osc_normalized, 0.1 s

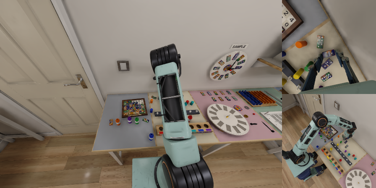R 595 -80 874, 1 3 -100, 95 -31 -1, 52. Base. Head -3 45. Camera 1 131 1500, 71 -4 -71, -5 -100 0

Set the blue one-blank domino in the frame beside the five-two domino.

[0.000, 0.000, 0.000, 0.000, 0.000, 0.000, 0.35, 0.000, 0.000, 0.000, 0.000, 0.000]
